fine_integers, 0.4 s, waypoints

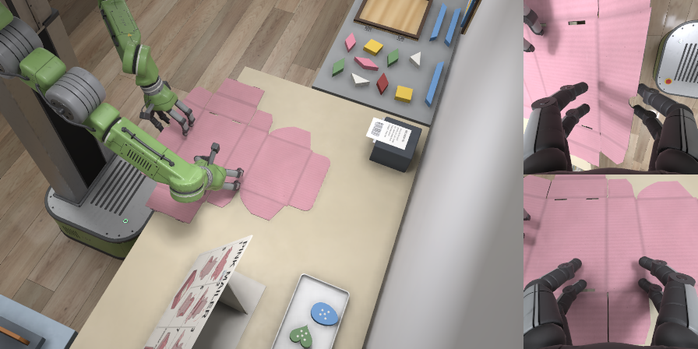R 571 -82 29, 0 66 -75, 100 0 0, 82, tips 18 -49 146, 18 49 147, -18 51 146, -18 -47 146. L 382 4 34, 32 0 -95, -95 -1 -32, 68, tips 18 44 147, 18 -41 147, -18 -41 147, -18 43 147. Base. Camera 938 -721 1179, -19 50 -85, 92 39 2
57123,-8205,2903,-17953,-18011,-6803,8169,1835,-4918,14606,1842,4852,14651,-1842,5118,14645,-1842,-4676,14628,38175,387,3416,-20525,20361,-3310,6825,1836,4365,14660,1842,-4060,14675,-1842,-4060,14675,-1842,4325,14680,0,0,0

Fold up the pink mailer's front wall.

56418,-7694,1713,-17885,-17922,-6837,8228,1834,-4899,14608,1842,4884,14651,-1842,4645,14734,-1842,-5176,14828,42004,300,6979,-20676,20533,-3135,3750,1824,2829,14466,1842,-2053,14357,-1842,-2053,14357,-1842,2234,14367,0,3,1
